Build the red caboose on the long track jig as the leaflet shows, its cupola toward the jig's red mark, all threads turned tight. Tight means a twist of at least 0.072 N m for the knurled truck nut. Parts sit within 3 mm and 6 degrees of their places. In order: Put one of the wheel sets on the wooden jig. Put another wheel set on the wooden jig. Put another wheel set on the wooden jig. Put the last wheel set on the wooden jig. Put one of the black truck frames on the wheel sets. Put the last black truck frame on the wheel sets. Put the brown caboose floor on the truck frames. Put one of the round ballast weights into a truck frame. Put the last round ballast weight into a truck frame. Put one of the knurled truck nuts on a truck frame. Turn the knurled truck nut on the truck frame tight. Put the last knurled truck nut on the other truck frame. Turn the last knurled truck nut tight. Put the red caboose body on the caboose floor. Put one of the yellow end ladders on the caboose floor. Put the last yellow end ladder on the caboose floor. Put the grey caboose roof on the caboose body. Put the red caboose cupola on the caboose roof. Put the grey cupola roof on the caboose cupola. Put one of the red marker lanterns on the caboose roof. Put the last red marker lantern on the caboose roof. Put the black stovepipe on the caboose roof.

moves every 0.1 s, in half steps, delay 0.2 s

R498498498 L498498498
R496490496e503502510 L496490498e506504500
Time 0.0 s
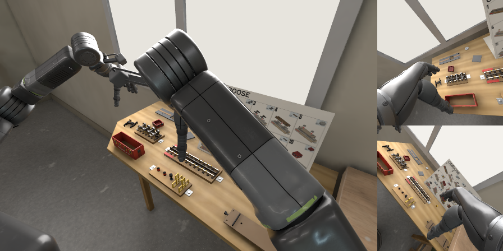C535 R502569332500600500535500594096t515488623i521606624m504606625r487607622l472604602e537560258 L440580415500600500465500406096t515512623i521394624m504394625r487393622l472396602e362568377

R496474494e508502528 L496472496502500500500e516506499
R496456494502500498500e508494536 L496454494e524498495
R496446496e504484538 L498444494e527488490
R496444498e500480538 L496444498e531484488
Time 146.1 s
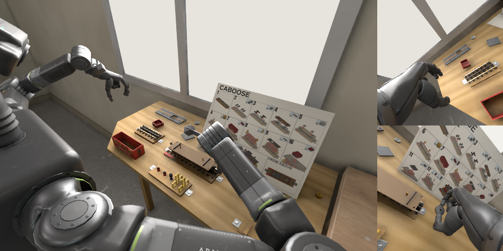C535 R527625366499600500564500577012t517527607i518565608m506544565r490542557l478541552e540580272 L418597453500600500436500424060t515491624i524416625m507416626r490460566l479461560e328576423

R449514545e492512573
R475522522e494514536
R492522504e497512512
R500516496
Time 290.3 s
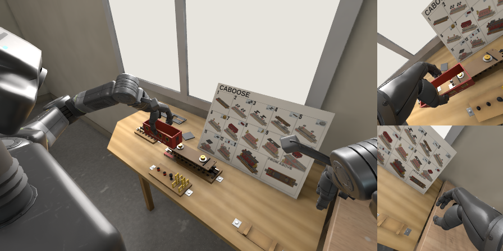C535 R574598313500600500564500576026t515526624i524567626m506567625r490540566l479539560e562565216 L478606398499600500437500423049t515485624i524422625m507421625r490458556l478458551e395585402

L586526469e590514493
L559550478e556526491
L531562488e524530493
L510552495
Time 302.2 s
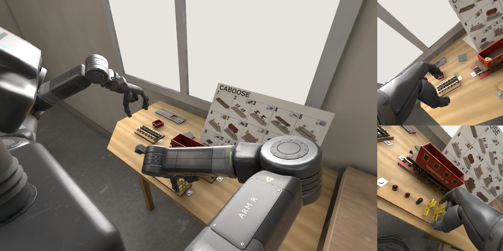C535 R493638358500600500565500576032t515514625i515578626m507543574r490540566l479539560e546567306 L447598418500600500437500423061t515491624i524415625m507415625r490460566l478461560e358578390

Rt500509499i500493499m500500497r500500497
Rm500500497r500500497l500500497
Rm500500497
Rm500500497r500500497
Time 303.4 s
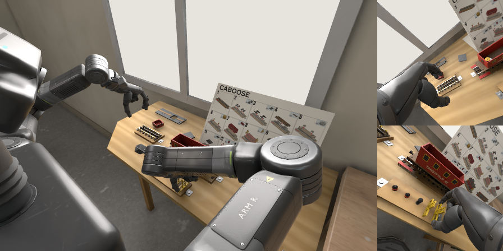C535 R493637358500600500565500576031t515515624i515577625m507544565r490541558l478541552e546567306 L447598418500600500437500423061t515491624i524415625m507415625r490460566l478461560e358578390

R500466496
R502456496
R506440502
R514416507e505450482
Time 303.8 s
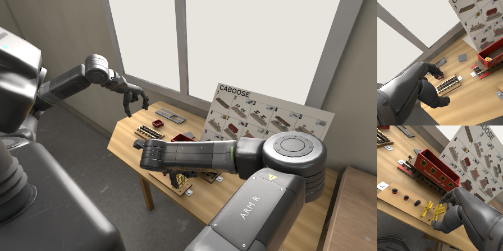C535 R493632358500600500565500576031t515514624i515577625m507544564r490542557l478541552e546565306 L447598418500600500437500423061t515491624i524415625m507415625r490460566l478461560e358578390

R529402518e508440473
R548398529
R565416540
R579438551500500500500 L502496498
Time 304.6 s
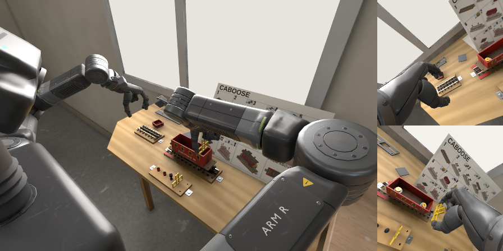C535 R513606371500600499565500576031t515514624i515577625m507544564r490542557l478541552e552552295 L447597418500600500437500423061t515491624i524415625m507415625r490460566l478461560e358578390

R510576505
R502548498
R500524496
R500510496
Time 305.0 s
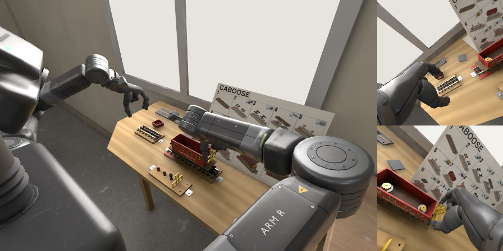C535 R519621375501600499565500576031t515514624i515577625m507544564r490542557l478541552e553560296 L447597418500600500437500423061t515491624i524415625m507415625r490460566l478461560e358578390

R500506498
hold
hold
hold
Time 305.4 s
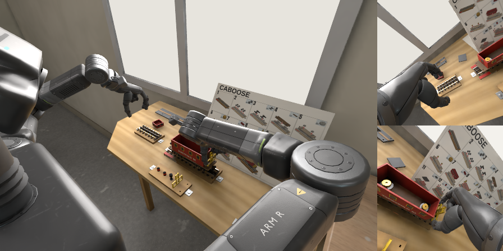C535 R519624375501600499565500576031t515514624i515577625m507544564r490542557l478541552e553563296 L447597418500600500437500423061t515491624i524415625m507415625r490460566l478461560e358578390

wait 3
R500500496
R500504496
R500508496
R500508498
R500506498
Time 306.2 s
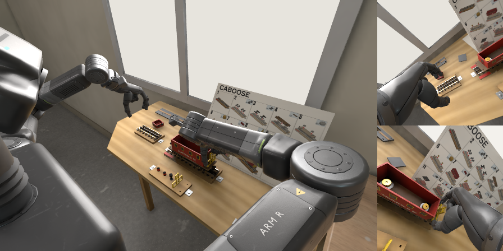C535 R518625375501600499565500576031t515514624i515577625m507544564r490542557l478541552e554563296 L447597418500600500437500423061t515491624i524415625m507415625r490460566l478461560e358578390

R500504498
R500504496
hold
hold
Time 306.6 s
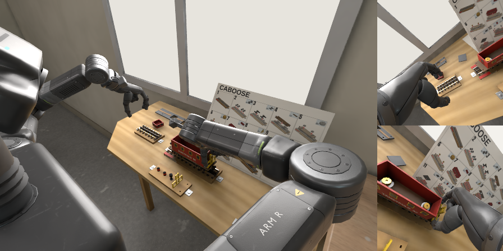C535 R518627375501600500565500576031t515515624i515577625m507544564r490542557l478541552e553564297 L447597418500600500437500423061t515491624i524415625m507415625r490460566l478461560e358578390

hold
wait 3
R500502498
Rt499506500i501494500
Rt500502500i501498500
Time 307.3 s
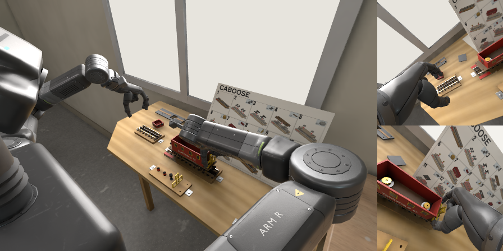C535 R518627375501600499565500576031t515515624i515577625m507544564r490542557l478541552e554564297 L447597418500600500437500423061t515491624i524415625m507415625r490460566l478461560e358578390

Rt500499500i500501500
Rt501499500
Rt500498500i499502500
R502498498t500497500i500502500
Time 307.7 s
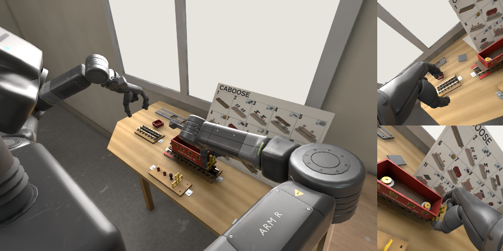C535 R518627375501600499565500576033t514514624i515579625m507544564r490542557l478541552e553564297 L447597418500600500437500423061t515491624i524415625m507415625r490460566l478461560e358578390

Rt500495500i500506500m500500502r500500501l500499501
Rm500499505r500498503l501498503
Rm500499507r500499506
Rt501499500m500500506l501499505
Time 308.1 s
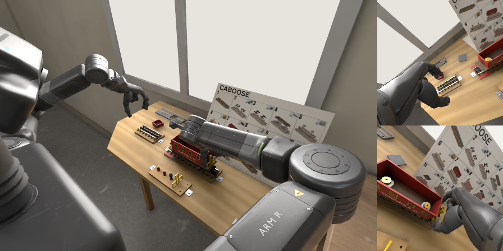C535 R518627375501600499565500576040t514509624i515584625m507544566r490541558l478540553e554564297 L447597418500600500437500423061t515491624i524415625m507415625r490460566l478461560e358578390

R500496496m500500505r500500504
R500490496l500500503
R500482498r500500502l500500502
R500472498r500500502l500500502
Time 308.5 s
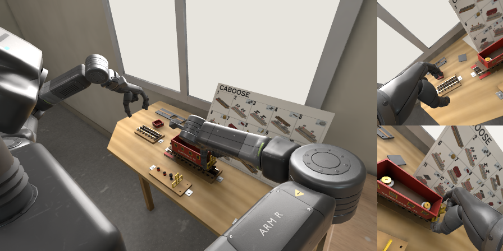C535 R518627375501600499565500576041t515508624i515585625m507543573r490540564l479539558e554564297 L447597418500600500437500423061t515491624i524415625m507415625r490460566l478461560e358578390

R500462498
R500456496e500474494
R500456496e498474496
R500466498e498476496
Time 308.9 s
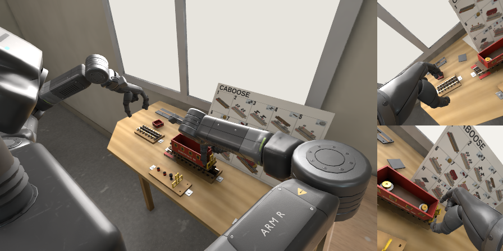C535 R518620375501600500565500576041t515508624i515585625m507543574r490540566l478539560e553561296 L447597418500600500437500423061t515491624i524415625m507415625r490460566l478461560e358578390

R500478498
hold
hold
hold
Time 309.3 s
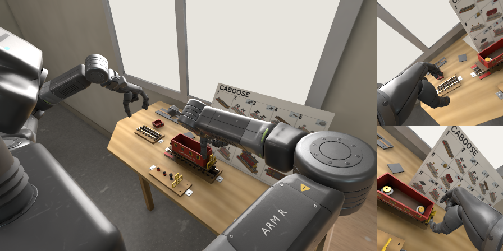C535 R518615375501600500565500576041t515508624i515585625m507543574r490540566l478539560e553557295 L447597418500600500437500423061t515491624i524415625m507415625r490460566l478461560e358578390

Lt500501500
Lt500503500i499497501m499505499
Lt499509501i496490501m498521490
Lt500513500i495487500m499535472
Lt500514499i494484498m500534457
Lt501513498i495489498m502521465
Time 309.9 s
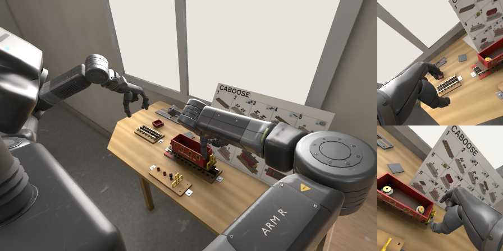C535 R518615375501600499565500576041t515508624i515585625m507543574r490540566l478539560e553557295 L447597418500600500437500423063t515494625i523411626m505422623r490460566l478461560e358578390

Lt500509498m502507481
Lm500502493
Lm500500494
hold
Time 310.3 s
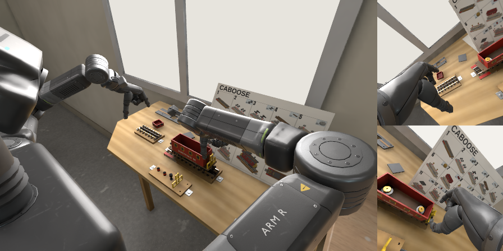C535 R518615375501600499565500576041t515508624i515585625m507543574r490540566l478539560e553557295 L447597418500600500437500423070t515511623i516395624m506456580r490460566l478461560e358578390

hold
hold
R519492477 L517506475t500492502i499507502
R539484454 L533516452t500487502i499513502
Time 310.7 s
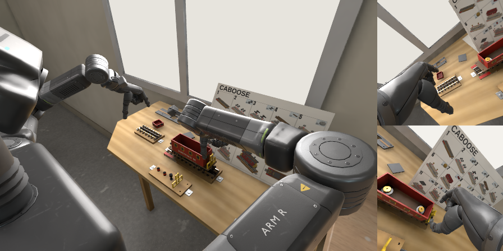C535 R518615375501600499565500576041t515508624i515585625m507543574r490540566l478539560e553557295 L447597418500600500437500423072t515512623i516395624m506456574r490460566l478461560e358578390

R560478430 L554526427500502500500t500484501i500516501
R571476420 L563530414t500488500i500512500
R575474413500498502500e544492391 L567534408t499500500i500499500e570518530
R575472413e537492386 L567536408t500492500i500507500m500500499r500500498l501500499e584520531
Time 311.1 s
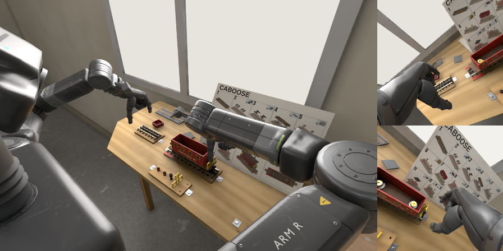C535 R527613365501600500565500576041t515508624i515585625m507543574r490540566l478539560e561557281 L454602408500600500436500423050t515498625i515410626m506456574r490460566l478461560e366581394

R575474413e527498384 L565536410t500496500i500502500m501500500r499500500l501500500e596524528
R575476413e521506385 L565538410t501488500i501510500m500500499r500500499l500500499e606530526
R575474413e513512381 L565538410t501485499i501512499m500500497r500500497l500500497
R575472413e503514384 L565540410t500502500i500499500m500500501r500500501l500500501e619518509
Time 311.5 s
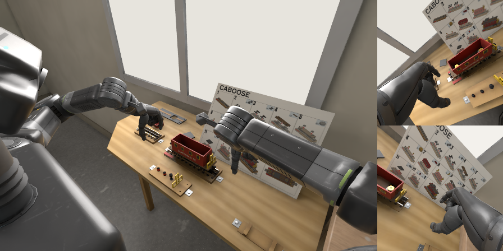C535 R542608348500600500564500577041t515508624i515585625m507543574r490540566l478539560e567557257 L468610389500600500436500423041t515492625i515415626m506456574r490460566l479461559e385586400

R575472413e495516384 L565542410m500500501r500500501l500500501e615494505
R573474413e487520389 L561542414500502500500m500500502e608474502
R573474413e482522395 L548540433e590474495
R571474418 L533536452e566496492
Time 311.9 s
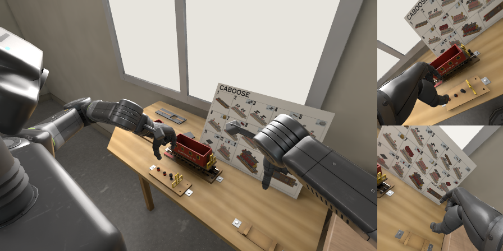C535 R558602330500600500564500577041t515508624i515585625m507543574r490540566l478539560e567560233 L482618371500600500436500423039t515490625i515416626m506456574r490460566l479461560e409586402

R558478432 L517524475e534508494
R541482451 L504516492
R522488473
L496502502500500500500
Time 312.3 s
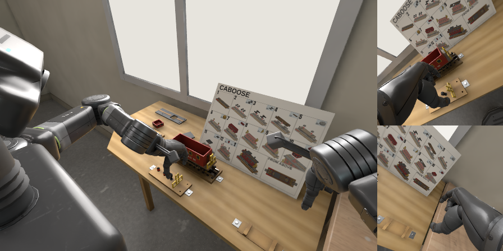C535 R572598314500600500564500577041t515508624i515585625m507543574r490540566l478539560e562565217 L488625362500600501435500424042t515493625i515414626m506456574r490460566l478461560e418586400

hold
R498498500500500500500 L498498500
hold
R496498500
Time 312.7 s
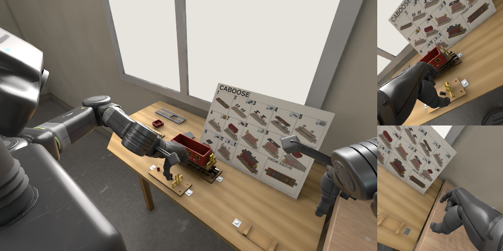C535 R574597312500600500564500577041t515508624i515585625m507543574r490540566l478539560e562565216 L488626362500600500435500424042t515493625i515414626m506456574r490460566l478461560e418587400

hold
L494498502
hold
hold
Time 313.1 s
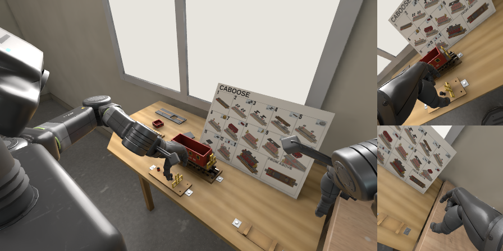C535 R574597312500600500564500577041t515508624i515585625m507543574r490540566l478539560e562565216 L488626362500600501435500424042t515493625i515414626m506456574r490460566l478461560e417587400

R498498500
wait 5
L498512502
L498528502
L496540502
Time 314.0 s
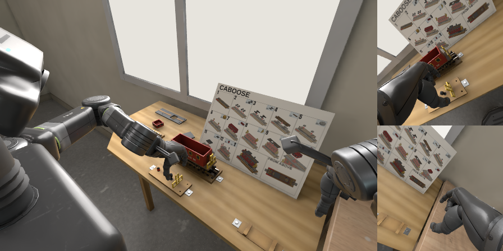C535 R574597312500600500564500577041t515508624i515585625m507543574r490540566l478539560e562565216 L488626363500600501435500424042t515493625i515414626m506456574r490460566l478461560e417587400

L496542500
L496536500
L498528500t500498500i500501500
L498518500t500496500i500503500
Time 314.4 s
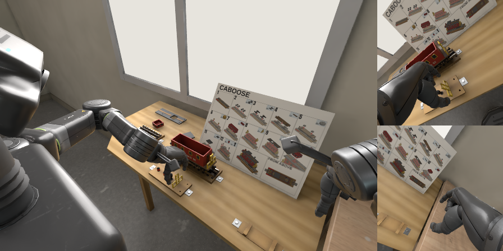C535 R574597312500600500564500577041t515508624i515585625m507543574r490540566l478539560e562565216 L487634363500600500435500424042t515493625i515414626m506456574r490460566l478461560e415592400

L498510500
L498504500t500496500i500503500
Lt500497500i500504500
Lt500497500i500504500
